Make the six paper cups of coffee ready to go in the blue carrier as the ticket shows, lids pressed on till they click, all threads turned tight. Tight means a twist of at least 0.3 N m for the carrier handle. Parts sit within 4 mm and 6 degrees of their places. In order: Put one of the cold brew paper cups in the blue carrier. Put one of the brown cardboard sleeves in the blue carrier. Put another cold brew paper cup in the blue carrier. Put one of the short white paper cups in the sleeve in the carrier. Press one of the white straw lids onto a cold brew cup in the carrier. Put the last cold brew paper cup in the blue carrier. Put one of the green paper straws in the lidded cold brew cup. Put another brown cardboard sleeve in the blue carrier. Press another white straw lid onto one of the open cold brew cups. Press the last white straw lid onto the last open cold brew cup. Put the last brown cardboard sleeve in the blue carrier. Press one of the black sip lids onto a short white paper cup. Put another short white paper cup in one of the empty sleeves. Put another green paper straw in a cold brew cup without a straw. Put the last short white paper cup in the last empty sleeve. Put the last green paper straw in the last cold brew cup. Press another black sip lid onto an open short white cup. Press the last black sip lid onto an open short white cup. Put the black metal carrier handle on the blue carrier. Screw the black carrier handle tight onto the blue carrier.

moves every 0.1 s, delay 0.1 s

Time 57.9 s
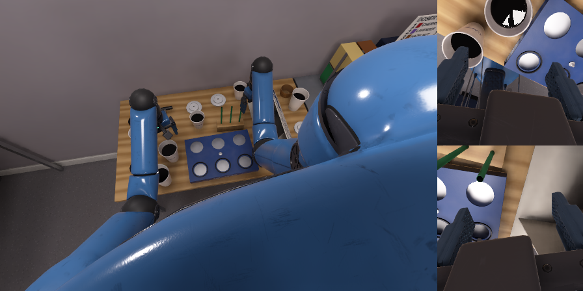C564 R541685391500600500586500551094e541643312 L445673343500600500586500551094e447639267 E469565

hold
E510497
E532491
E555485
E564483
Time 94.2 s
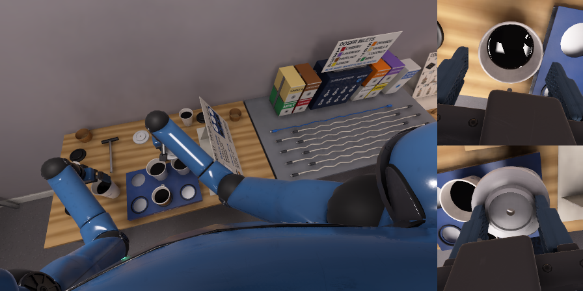C560 R449681351498599513597499525058e511637293 L368700321495599515597501524094e426648255 E486560

R466532484497500500500
R475527488498500501500
R485520492499500501500
R494511496
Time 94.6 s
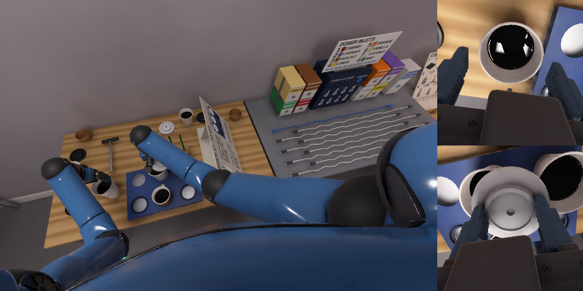C560 R435695344499600508597499525058e502631294 L369700321495599515597501524094e427648255 E486560

R499503500
hold
hold
hold
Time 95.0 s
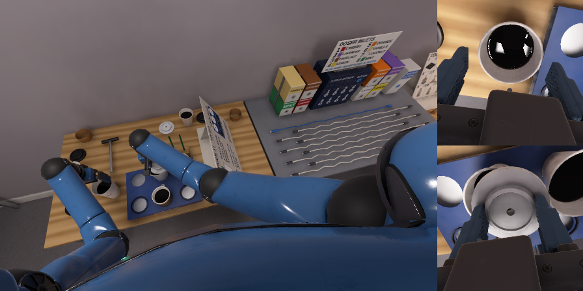C560 R433698343498600508597500525058e500629294 L368700321495599515597501524094e426648255 E486560

hold
R500500500
hold
R500500500
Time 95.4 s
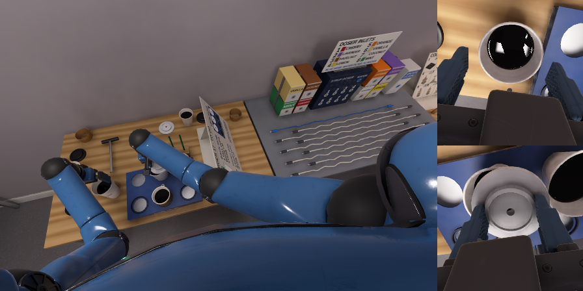C560 R433698343498600508597500525058e500629294 L368700321496599515597501524094e427648255 E486560

hold
hold
L501508500500500499500
L502516501
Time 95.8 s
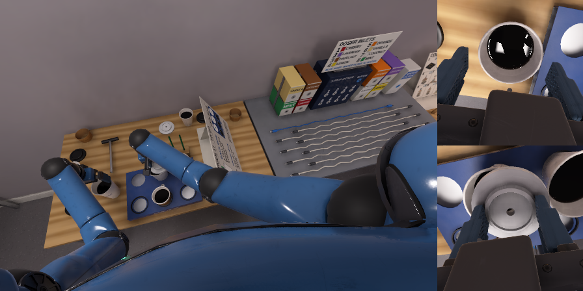C560 R433698343498600508597500525058e500629295 L368700321495599515597501524094e426648255 E486560

L502521501500500499500
L501522500
L500518500
L500511500500500500483
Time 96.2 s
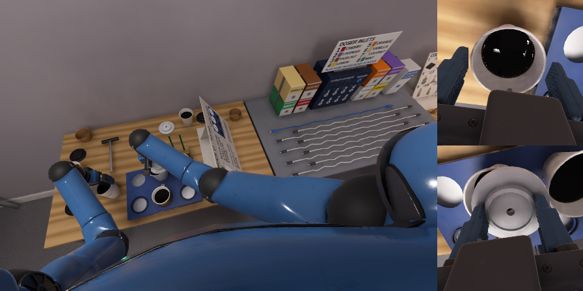C560 R433698343498600508597500525058e500629295 L369708321497599514597499524094e426648255 E486560

L500505500
R499500500 L501502499
R492503498
R486505496 L500500500
